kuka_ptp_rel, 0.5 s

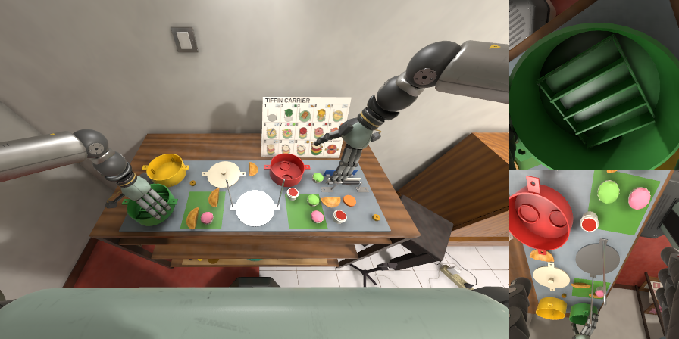R joints 125 56 -124 108 -62 32 -50, 505 -241 278, -4 38 -92, -97 -25 -6, 126, tips 0 -75 145, 23 74 147, 0 74 147, -23 74 147. L joints 100 67 -124 103 -65 2 -1, 451 415 76, -3 -5 -100, 57 82 -6, 126, tips 0 90 135, 23 -83 141, 0 -85 139, -23 -82 142. Torso joints 802. Base. Head 0 52. Camera 131 1 701, 61 0 -79, 0 -100 0

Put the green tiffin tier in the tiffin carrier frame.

R: PTP_REL {A1 0.17, A2 -0.09, A3 0.07, A4 -0.12, A5 -0.18, A6 0.23, A7 0.00}
L: PTP_REL {A1 13.33, A2 -1.73, A3 3.02, A4 9.50, A5 -11.91, A6 6.82, A7 10.84}
L: SET_middle({middle_x 0.0, middle_y 1.7, middle_z 1.0})
SET_torso({t1 -2.1})
